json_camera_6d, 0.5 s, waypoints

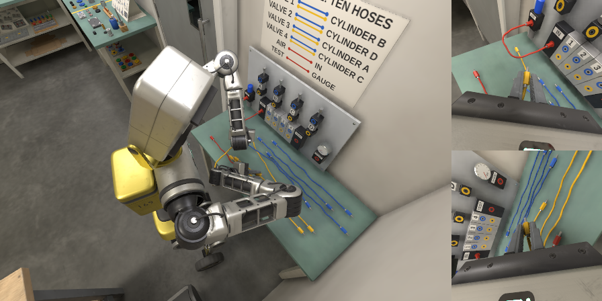R 140 108 946, 84 2 55, -8 99 9, 14. L 85 -103 1016, 15 -34 93, 99 10 -12, 15. Base. Camera 986, -5 -53 -84
{"right": {"position": [0.140, 0.108, 0.946], "rotation": [0.542, 0.118, -0.832, -0.084, 0.993, 0.086], "gripper": 0.014}, "left": {"position": [0.085, -0.103, 1.016], "rotation": [0.057, -0.935, -0.350, 0.988, 0.104, -0.118], "gripper": 0.015}, "base": [0.000, 0.000, 0.000]}

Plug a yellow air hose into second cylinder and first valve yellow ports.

{"right": {"position": [0.053, -0.021, 1.056], "rotation": [0.803, 0.075, -0.591, 0.212, 0.891, 0.402], "gripper": 0.000}, "left": {"position": [0.128, -0.148, 1.011], "rotation": [0.276, -0.874, -0.400, 0.857, 0.413, -0.310], "gripper": 0.000}, "base": [0.000, 0.000, 0.000]}
